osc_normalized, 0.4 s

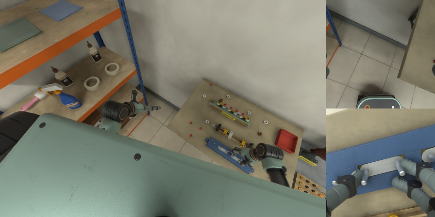R 313 -397 894, 0 2 -100, 52 85 1, 37, tips 0 -28 145, 12 32 147, -12 22 145. L 393 204 1095, 60 -17 -78, -2 -98 20, 126, tips 0 75 145, 12 -74 147, -12 -74 147. Base. Camera 112 17 1687, 44 13 -89, 29 -96 0

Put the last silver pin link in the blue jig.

[0.001, 0.000, -0.007, 0.000, 0.000, 0.000, 0.29, 0.000, -0.060, 0.008, 0.000, 0.088, 0.012, 0.000, 0.026, 0.000, 0.000, 0.000, 0.000, 0.000, 0.000, 0.000, -1.00, 0.000, 0.000, 0.000, 0.000, 0.000, 0.000, 0.000, 0.000, 0.000, 0.000, 0.000, 0.000]
